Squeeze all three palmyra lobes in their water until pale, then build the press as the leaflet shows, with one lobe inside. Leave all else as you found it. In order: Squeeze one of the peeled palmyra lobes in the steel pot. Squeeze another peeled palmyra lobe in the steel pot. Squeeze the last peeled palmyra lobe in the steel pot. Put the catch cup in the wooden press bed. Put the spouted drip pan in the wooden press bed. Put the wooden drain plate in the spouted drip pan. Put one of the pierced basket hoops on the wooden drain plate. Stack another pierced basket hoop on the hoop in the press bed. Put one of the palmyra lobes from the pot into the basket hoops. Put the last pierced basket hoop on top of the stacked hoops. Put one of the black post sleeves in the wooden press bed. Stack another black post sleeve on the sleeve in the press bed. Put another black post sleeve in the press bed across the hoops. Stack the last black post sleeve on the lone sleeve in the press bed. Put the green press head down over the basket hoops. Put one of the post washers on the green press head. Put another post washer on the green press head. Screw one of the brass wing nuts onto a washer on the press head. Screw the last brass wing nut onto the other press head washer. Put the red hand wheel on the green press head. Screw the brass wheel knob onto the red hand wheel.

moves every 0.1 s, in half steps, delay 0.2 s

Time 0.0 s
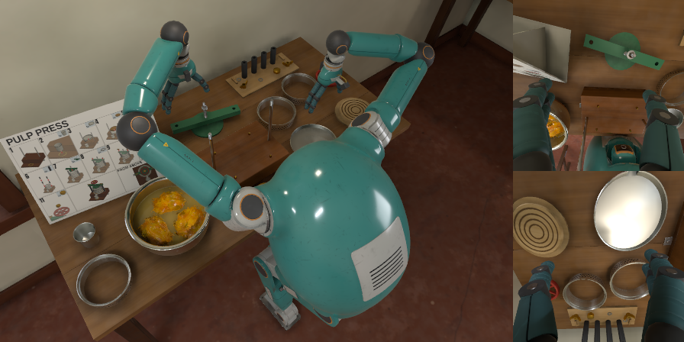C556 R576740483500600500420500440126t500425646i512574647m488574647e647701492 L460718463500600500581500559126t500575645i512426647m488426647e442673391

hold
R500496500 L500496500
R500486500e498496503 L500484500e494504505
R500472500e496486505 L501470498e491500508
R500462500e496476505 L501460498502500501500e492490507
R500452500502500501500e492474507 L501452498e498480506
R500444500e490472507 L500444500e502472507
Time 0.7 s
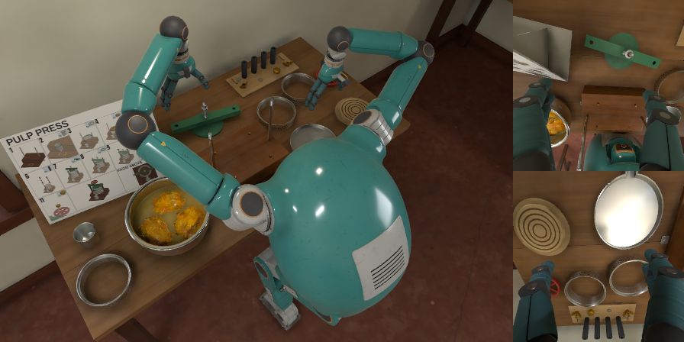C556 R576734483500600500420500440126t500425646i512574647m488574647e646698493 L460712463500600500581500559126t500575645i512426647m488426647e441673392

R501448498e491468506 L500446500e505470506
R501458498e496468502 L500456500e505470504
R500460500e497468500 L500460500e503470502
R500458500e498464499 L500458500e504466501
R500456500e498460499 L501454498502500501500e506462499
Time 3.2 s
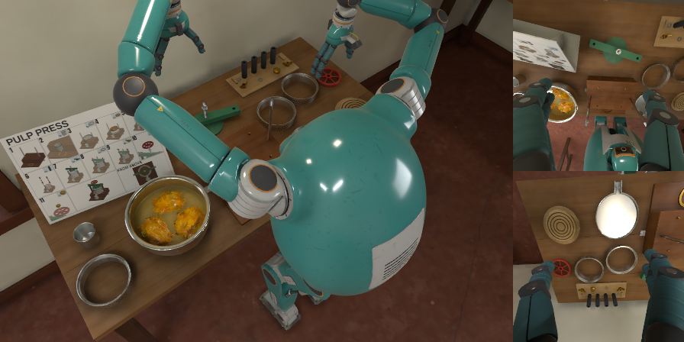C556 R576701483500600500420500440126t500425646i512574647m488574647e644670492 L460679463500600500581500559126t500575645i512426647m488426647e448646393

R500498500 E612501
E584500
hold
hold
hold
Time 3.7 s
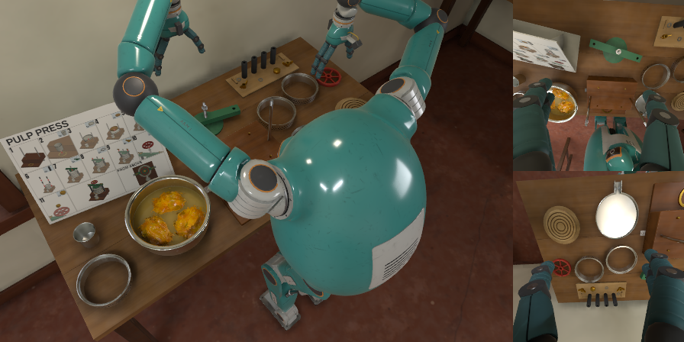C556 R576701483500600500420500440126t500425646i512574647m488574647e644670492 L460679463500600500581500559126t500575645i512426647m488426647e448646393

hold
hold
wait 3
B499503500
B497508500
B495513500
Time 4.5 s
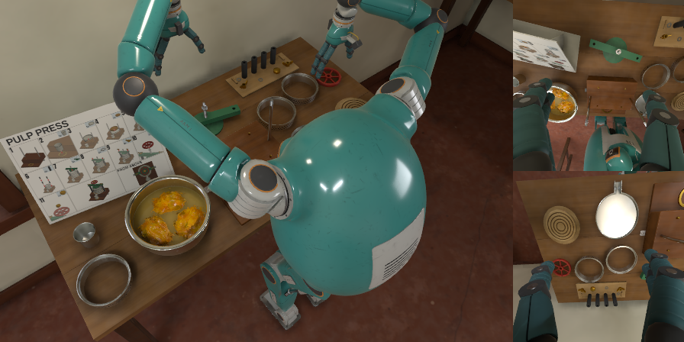C556 R575701483500600500420500440126t500425646i512574647m488574647e644670491 L460679463500600500581500559126t500575645i512426647m488426647e448646393

B493518500
B492522499
B491526499
B489529499
B488532500
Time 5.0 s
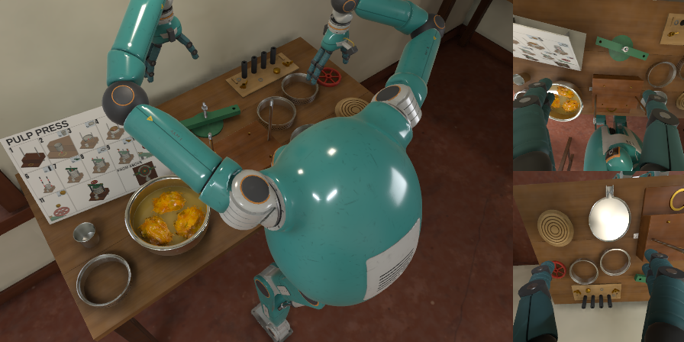C556 R570701474500600500420500440126t500425646i512574647m488574647e638670482 L454679454500600500581500558126t500575645i512426647m488426647e442646384

B487534500
B487536499
B486537499
B486537499
B486537499
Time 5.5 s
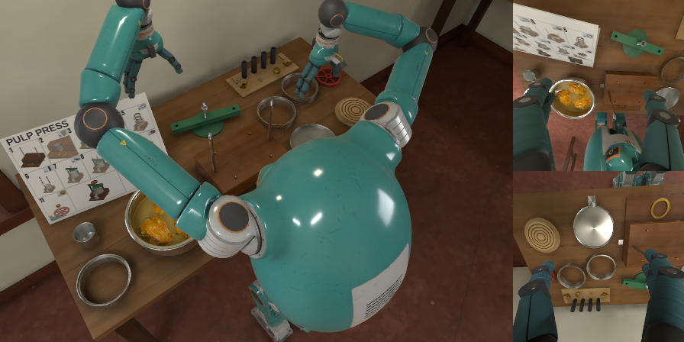C556 R559701457500600500420500440126t500425646i512574647m488574647e628670466 L443679438500600500581500558126t500575645i512426647m488426647e431646368

B486537499
B487536500
B487534500
B488531499
B489529499
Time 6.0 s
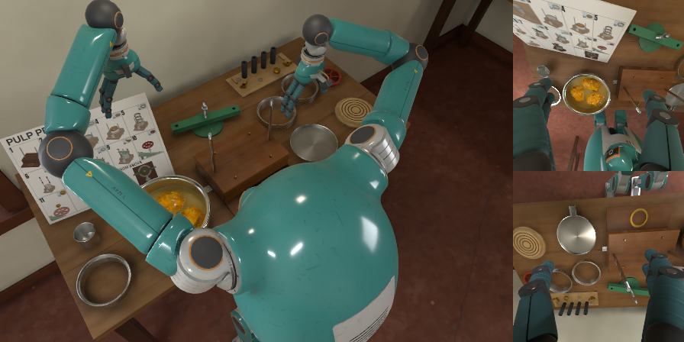C556 R547700440500600500420500441126t500425646i512574647m488574647e616670448 L432679420500600500581500558126t500575645i512426647m488426647e420646351

B491525499
B492521500
B494517500
B496512500
B497508500
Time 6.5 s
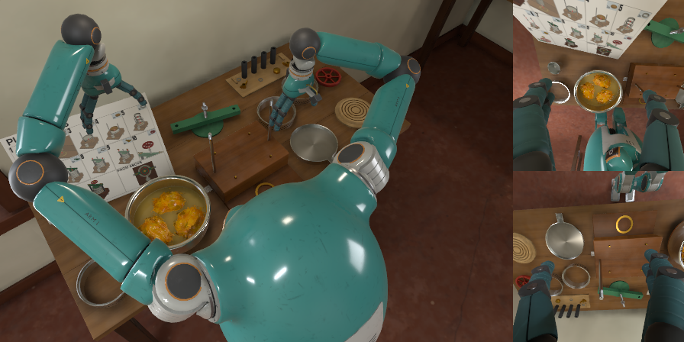C556 R540700428500600500419500441126t500425646i512574647m488574647e609670437 L424679409500600500581500558126t500575645i512426647m488426647e412646340

hold
hold
hold
hold
hold
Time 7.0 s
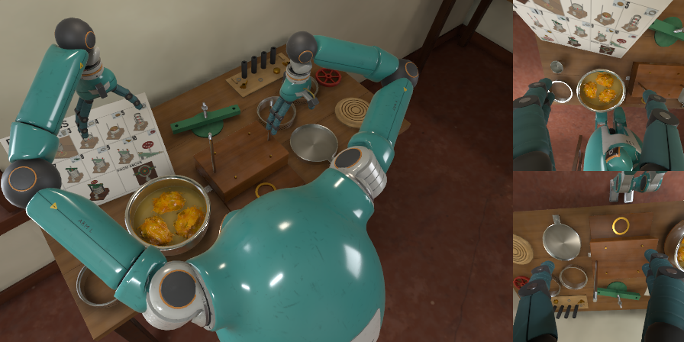C556 R539700427500600500419500441126t500425646i512574647m488574647e608670435 L424679408500600500581500558126t500575645i512426647m488426647e411646338

hold
L511520490t500492500i500508500m500509500e492498487
L523544478t500488500i500512500m500512500e481500470
L531568465t500489500i500512500m500511500
L540586456500498500500t500491499i500511499m500511499
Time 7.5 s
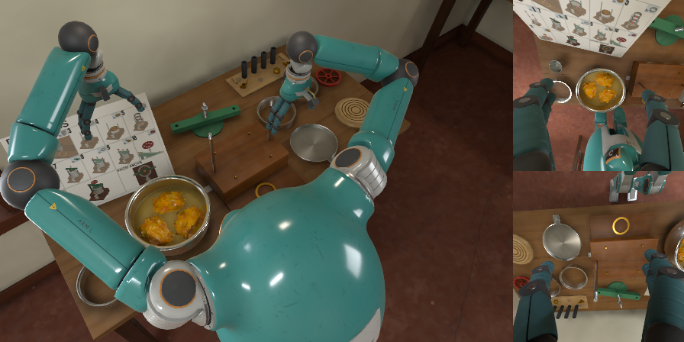C556 R539701427500600500419500441126t500425646i512574647m488574647e608670435 L426683406500600500582500558118t500569646i512433647m488434647e409645335

L545594453t500493500i500511500m500511500
L547596450t500494500i500511500m500511500
L547596450t500494500i500512500m500512500
L547596450500498500500t500493500i500512500m500512500
L542588455t500493500i500511500m500512500
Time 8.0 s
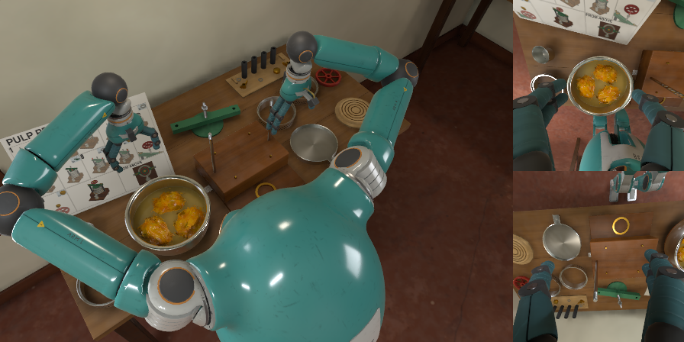C556 R539700427500600500419500441126t500425646i512574647m488574647e608670435 L438708393500600500581500559090t500557646i512450647m488449647e401655327

L537576462t500492500i500505500m500505500
L528558471t500491500i500504500m500504500
L519540481t500491500
L511522490t500501500m500503500
Lt500492499i500511499m500511499
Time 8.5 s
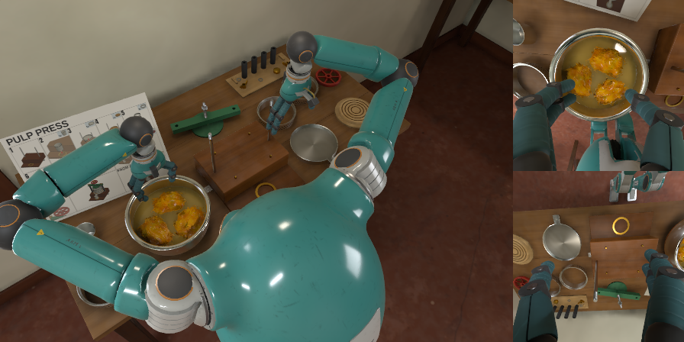C556 R539700427500600500419500441126t500425646i512574647m488574647e608670435 L447726383500600500580500559069t500545646i512459647m488460647e399663325

Lt500499500i500501500m500501500
Lt500488499i500507499m500507499
L500502500t500499500i500496500m500495500
L499516508500508500500
L498534516500516500500
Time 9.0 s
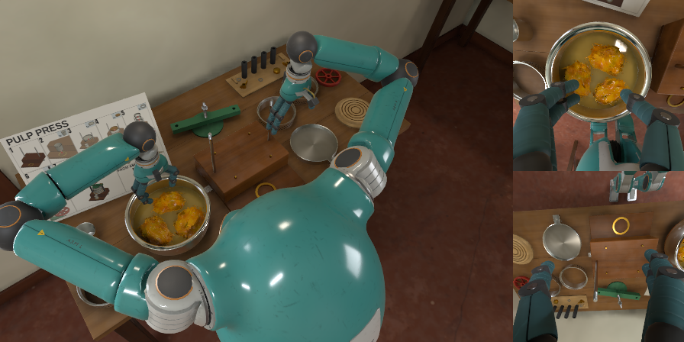C556 R539700427500600500419500441126t500425646i512574647m488574647e608670435 L447727383500600500580500559055t500537645i512465646m488466646e399663325

L500554526500524500500
L501568532500530500500
L500570528500530500500
L500562524500528500500
L501548518500522500500
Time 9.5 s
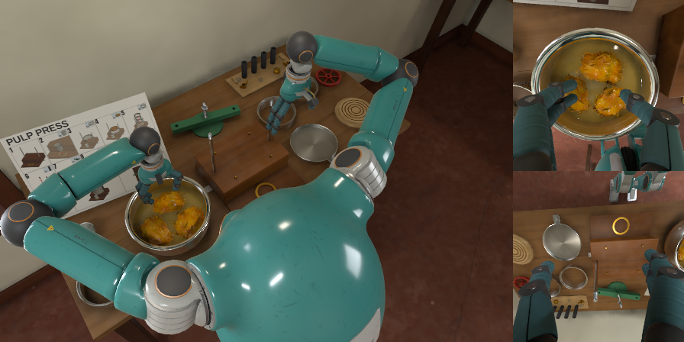C556 R539701427500600500419500441126t500425646i512574647m488574647e608670435 L447742389500600500592500540062t500540645i512462646m488461646e401672331

L500536512502516500500
L499518506502508500500
hold
hold
L502520500
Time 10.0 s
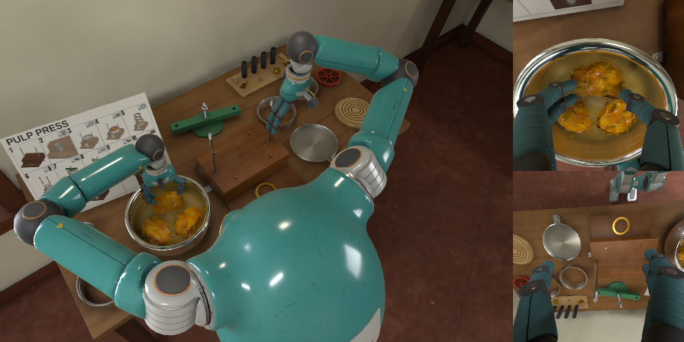C556 R539700427500600500419500441126t500425646i512574647m488574647e608670435 L447750392500600500596500528062t500540645i512462646m488461646e402677333

L504542501500500502500
L502550502
L500546502
L500542500
L502544498
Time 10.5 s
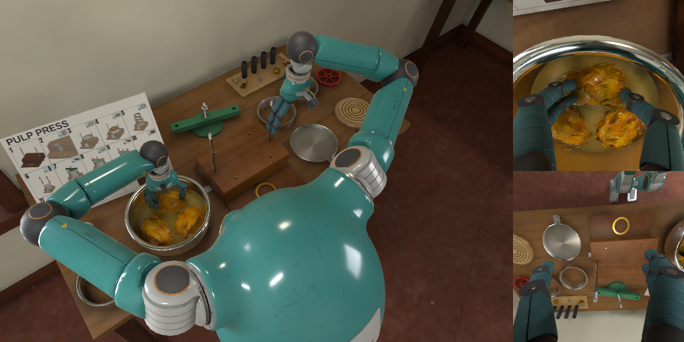C556 R539700427500600500419500441126t500425646i512574647m488574647e608670435 L448758393499600500596500528064t500541645i512461646m488460646e403682335

L499542496498500498500t500496500i500503501m500503501
Lt500491500i500507501m500508501
L499534494t500484498i500512500m500514500
Lt500477496i500518499m500519499
Lt500478497
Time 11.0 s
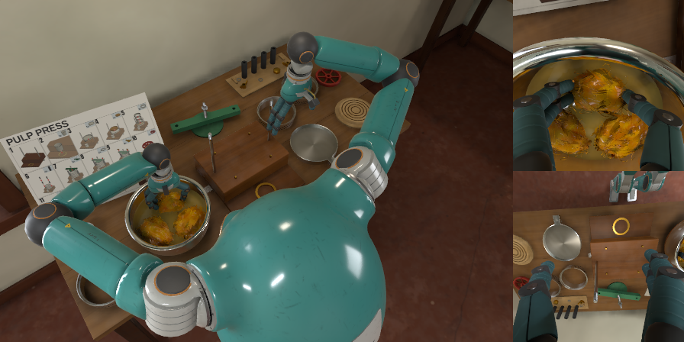C556 R539701426500600500419500441126t500425646i512574647m488574647e608670435 L448760393498600501596502528067t500542645i512459645m488457645e403683336

L499534494t500483498i500514500m500515500
L499540494t500486499i500512500m500513500
Lt500490500i500510501m500511501
L499506492t500492500i500508501m500509501
L499480494t500492500i500507501m500508501
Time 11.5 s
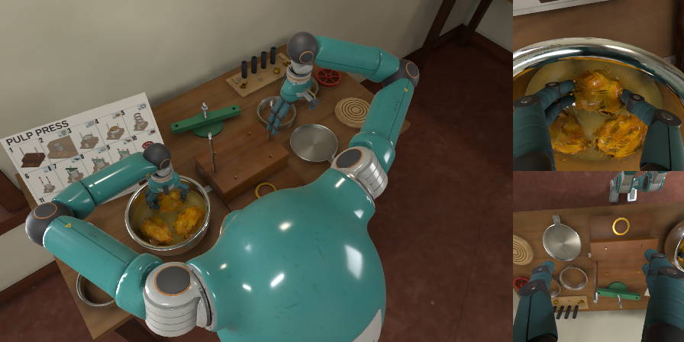C556 R539701426500600500419500441126t500425646i512574647m488574647e608670435 L448760393498600501596502528064t500540644i512459645m488458645e404683336

L497506496i500507501m500508501
L498540498t500494500
L499554496
L501552494t500497500i500503501m500504500e504520501
L499514492t500498501
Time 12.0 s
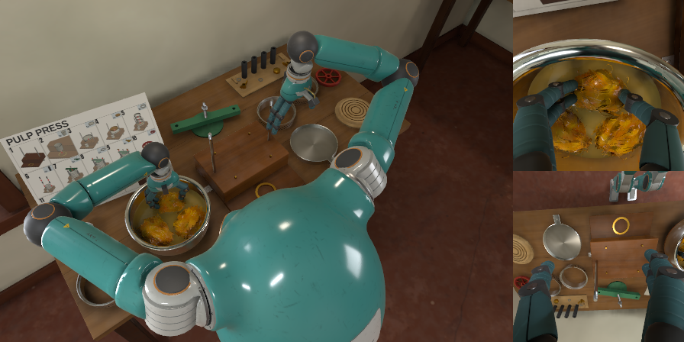C556 R539700426500600500419500441126t500425646i512574647m488574647e608670435 L448759393498600501596501528059t500537645i512462645m488460646e403683335

L499482492i500504502m500505501
L499508494t500498501i500503501m500504501
L500542498t500498500
L499554496i500501500
L499552492m500502501
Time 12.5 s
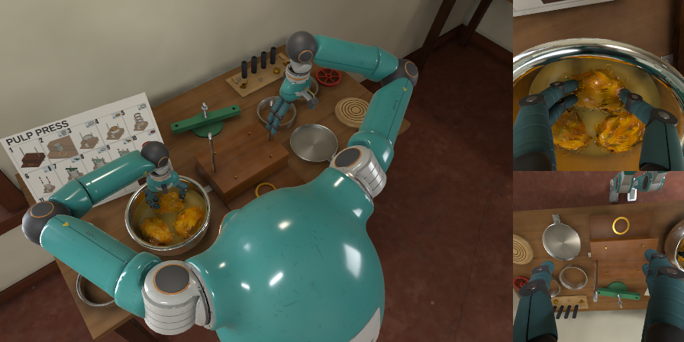C556 R539700426500600500419500441126t500425646i512574647m488574647e608670435 L448759393499600501596501528059t500538645i512463646m488461646e403682335

L499514492t500498500
L499482492
L499506494i500502501
L500540498
L501554496
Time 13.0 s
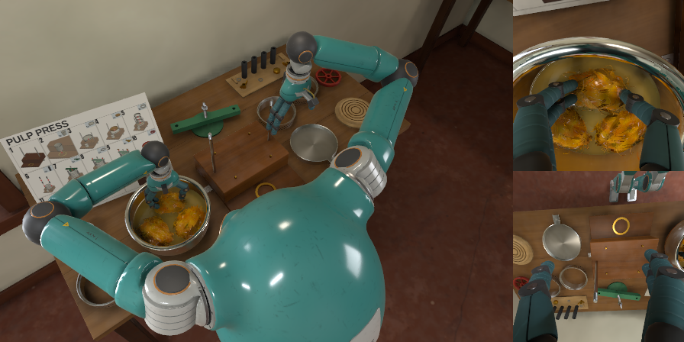C556 R539701427500600500419500441126t500425646i512574647m488574647e608670435 L448758393499600500596501528059t500538645i512463646m488461646e403682335

L501550494
L499514492
L499482492
L499506494
L499540496
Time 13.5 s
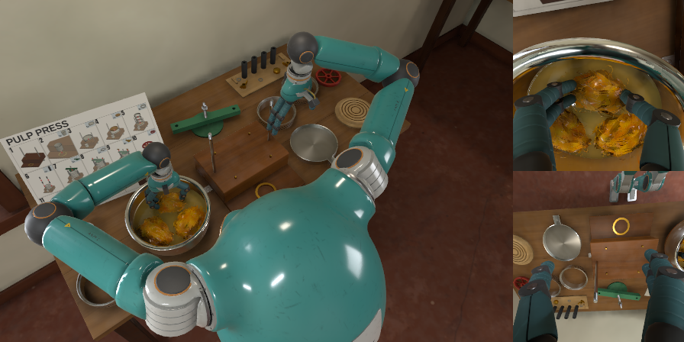C556 R539701427500600499419500441126t500425646i512574647m488574647e608670435 L448758393499600500596501528060t500539645i512462646m488461646e403682335

L501554496
L501550494
L499512492
L499482492t500499501e493482495
L499506494
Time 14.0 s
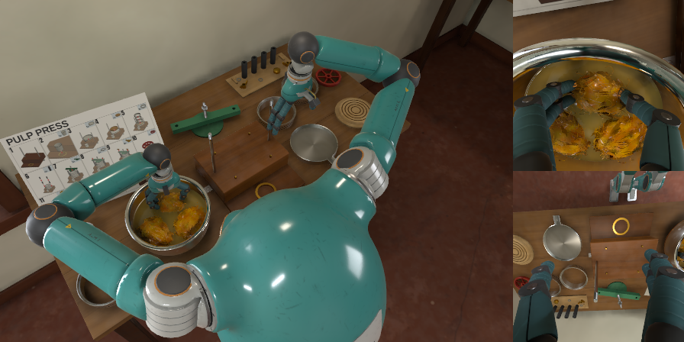C556 R539701426500600500419500441126t500425646i512574647m488574647e608670435 L448759393498600501596502528061t500539644i512461645m488459646e403683335

L500540498
L499554496
L501550494
L501512492
L499480492t500497501
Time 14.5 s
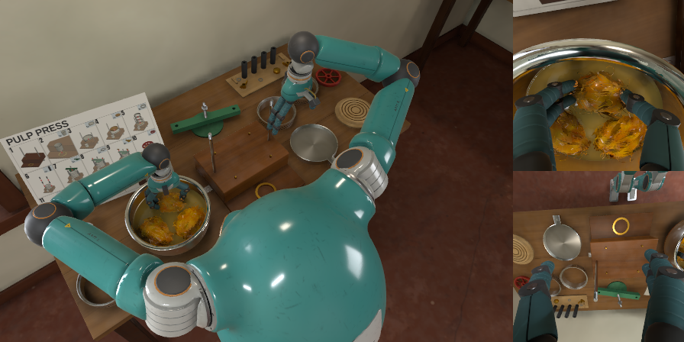C556 R540700426500600500419500441126t500425646i512574647m488574647e608670435 L448760393498600501596502528063t500540645i512461645m488459645e404683336

L499506494i500503501m500505501
L500542498t500497500m500503500
L501554496
L501550494t500498500
L499512492
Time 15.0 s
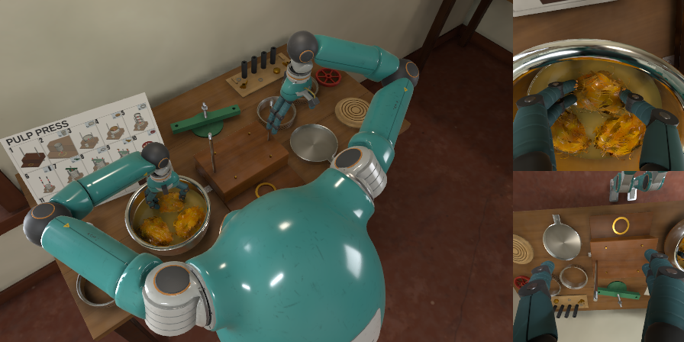C556 R539700426500600500419500441126t500425646i512574647m488574647e608670435 L448759393498600502596501528061t500539645i512462645m488460645e403683336

L499480492i500503502
L499506494
L500540498m500502501
L501554496
L501550494
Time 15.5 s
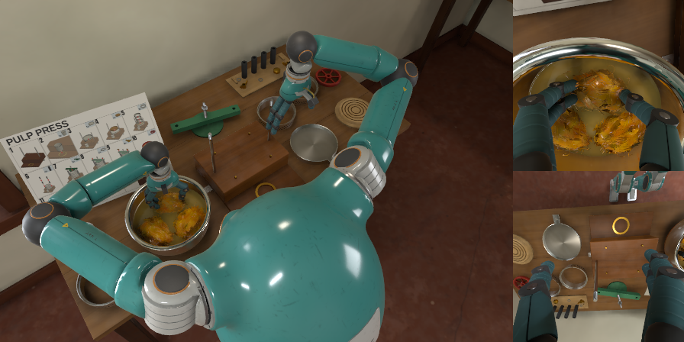C556 R539700426500600500419500441126t500425646i512574647m488574647e608670435 L448759393499600501596501528060t500539645i512463646m488461646e403683335

L499514492
L499482492e495482495
L499506494
L500540498
L501554496t500499500
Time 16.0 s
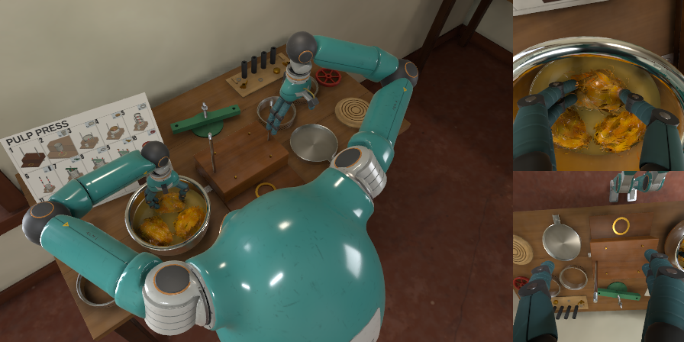C556 R539700427500600500419500441126t500425646i512574647m488574647e608670435 L448758393499600500596501528059t500538645i512463646m488461646e403681335

L501550494
L499514492
L499482492
L499506494
L500540498
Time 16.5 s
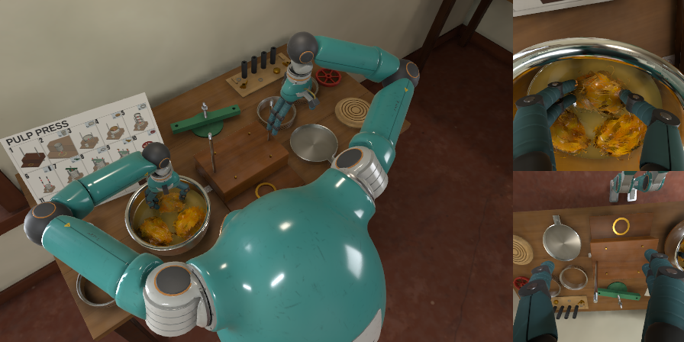C556 R539701427500600499419500441126t500425646i512574647m488574647e608670435 L448758393499600500596501528060t500539645i512463646m488461646e403681335

L501552496
L501550494
L501514492
L499480492
L499506494
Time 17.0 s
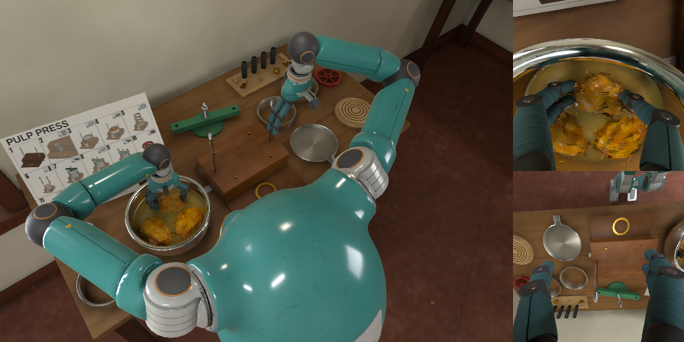C556 R539701426500600500419500441126t500425646i512574647m488574647e608670435 L448759393498600501596502528061t500539645i512462646m488460646e403682336

L500540498
L501552496
L501550494
L501512494
L499480492e495482497
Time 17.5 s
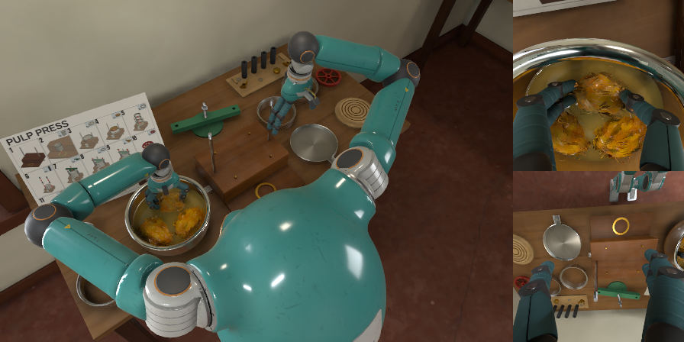C556 R540700426500600500419500441126t500425646i512574647m488574647e608670435 L448760393498600502596501528062t500539645i512461645m488459645e404683335

L499506494
L500540498
L501552496
L501550494
L501512492
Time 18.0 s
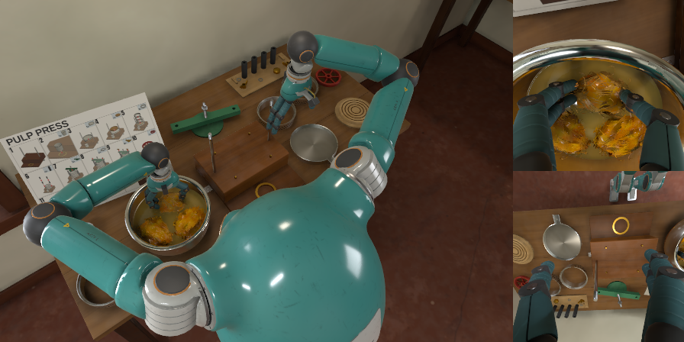C556 R539700426500600500419500441126t500425646i512574647m488574647e608670435 L448759393498600502596501528061t500539645i512462646m488460646e403682335

L501480492
L499506494
L500540498
L501552496
L501550494
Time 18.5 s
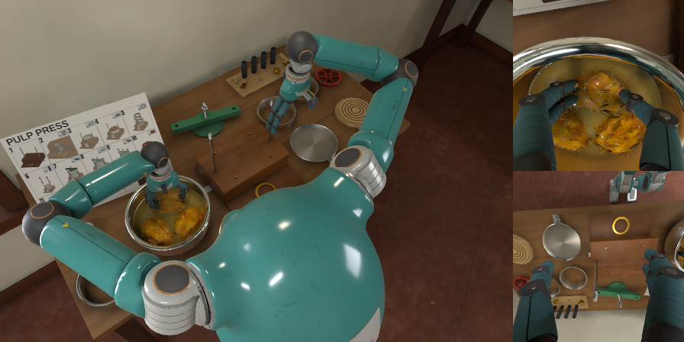C556 R539700426500600500419500441126t500425646i512574647m488574647e608670435 L448759393499600501596501528060t500539645i512463646m488460646e403682335

L499512494
L499472492
L499452494
L502444498
L504462499t500502500i500497500m500499500
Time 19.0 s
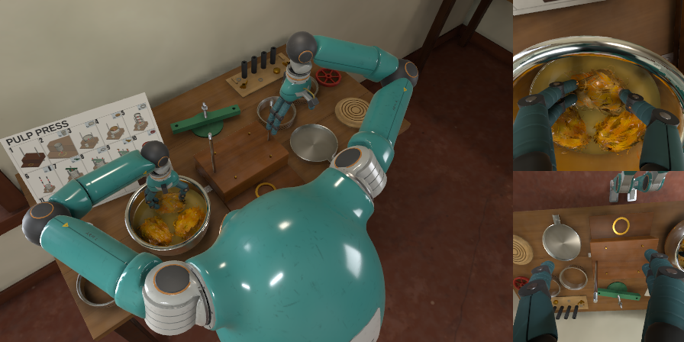C556 R539701427500600500419500441126t500425646i512574647m488574647e608670435 L447754393499600500596501528058t500538645i512464647m488462647e402680335

Li500497500
hold
L498502500
Lm500499500
R500500500 L500500500
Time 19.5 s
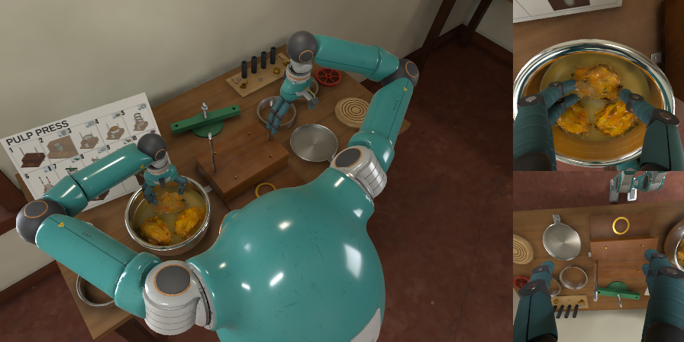C556 R539700427500600500419500441126t500425646i512574647m488574647e608670435 L448749393500600500596500528061t500539645i512461647m488462647e402677334

R500500500
hold
hold
hold
hold
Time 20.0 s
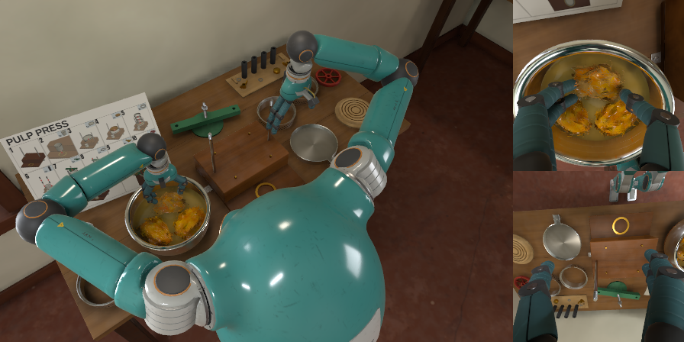C556 R539700427500600500419500441126t500425646i512574647m488574647e608670435 L448749393500600500596500528061t500539645i512461647m488461646e402677334

hold
hold
hold
hold
hold
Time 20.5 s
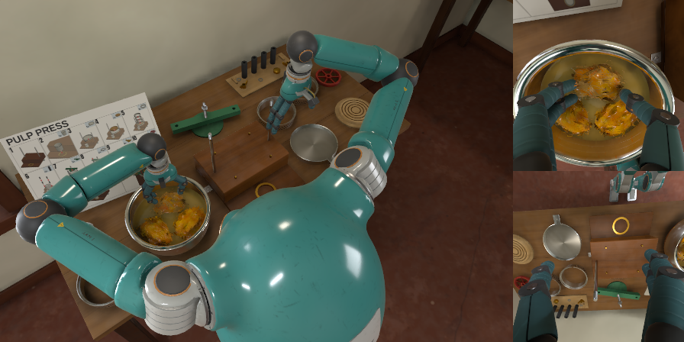C556 R539700427500600500419500441126t500425646i512574647m488574647e608670435 L448749393500600500596500528061t500539645i512461647m488461646e402677334

L502522498500514500500
L503542493500524500500
L503552493500524500500
L503550495500518500500
L502548498500510500500
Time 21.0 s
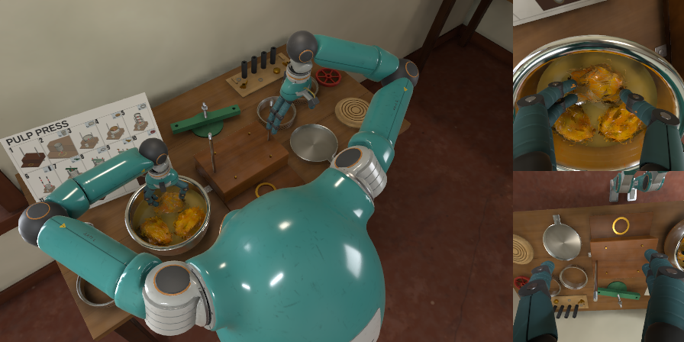C556 R539700427500600500419500441126t500425646i512574647m488574647e608670435 L448756392500600500599500516061t500539645i512461647m488461646e402681334

L501548496
L501546494m500503501
Li500503501
Li500504502m500506502
L499538494t500498502i500505502
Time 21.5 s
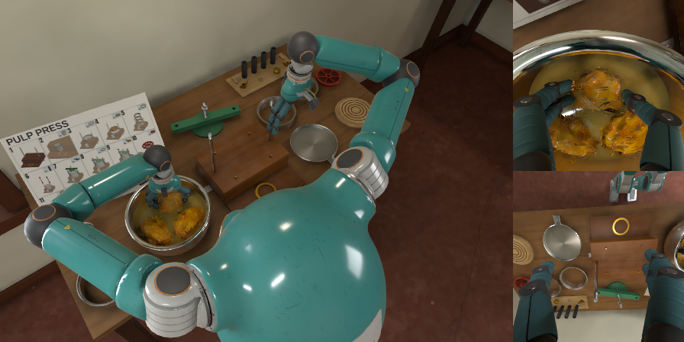C556 R539700426500600500419500441126t500425646i512574647m488574647e608670435 L449760392498600502599502511067t500542644i512458645m488457645e403683335

Lt500497502i500506502m500507502
Lm500508502
L499540494i500507502
L499534494t500496501m500508502
L499502494t500495501i500507502m500509502
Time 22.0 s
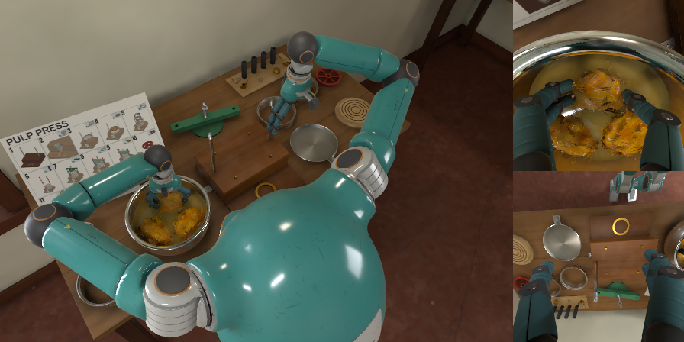C556 R539700426500600500419500441126t500425646i512574647m488574647e608670435 L449760392498600502599502511067t500542645i512459646m488458646e403683335

L501480494497500494500i500507502
L501510496t500495501i500507501m500508501
L500542498
L501554496t500496500
Li500504500m500505500
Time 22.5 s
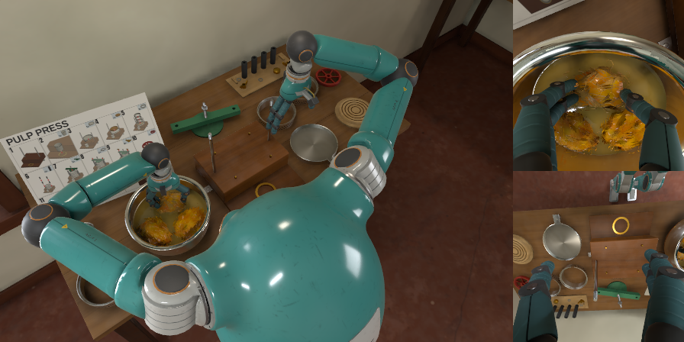C556 R539700426500600500419500441126t500425646i512574647m488574647e608670435 L448758392499600501599501511061t500541647i512462648m488462648e403683335

L501510494i500504500m500506500
L501484494t500495500
L499510496m500506500
L500544498t500496499
L501554496t500497499i500502500
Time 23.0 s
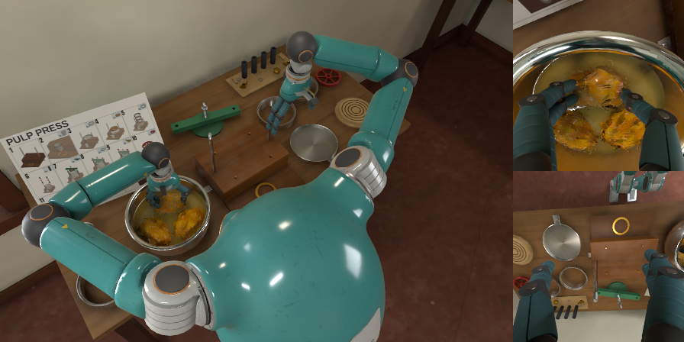C556 R539700427500600500419500441126t500425646i512574647m488574647e608670435 L448758392500600501599500511059t500539646i512463647m488463647e402683334

L501548494t500497499i500502500m500504500
L499510494m500505500e498496498
L499482492i500503501
L499510496
L500542498i500501500
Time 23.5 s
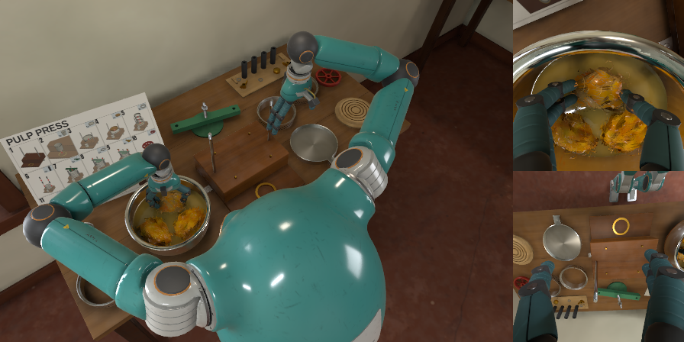C556 R539701427500600499419500441126t500425646i512574647m488574647e608670435 L449757392499600500599501511060t500539645i512462646m488463646e403682335

L501554496t500499501m500502500
Li500500501m500503501
L499508494
L499482494m500504502
L499510496t500499501
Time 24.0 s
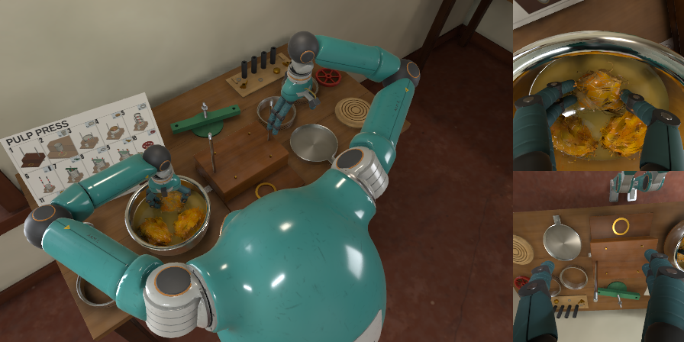C556 R539700426500600500419500441126t500425646i512574647m488574647e608670435 L449758392499600501599501511061t500539645i512461646m488461646e403682335

L500542498
L501554496i500500501
Lt500499501i500501501m500502501
L499508492t500499501i500502501
L499482492
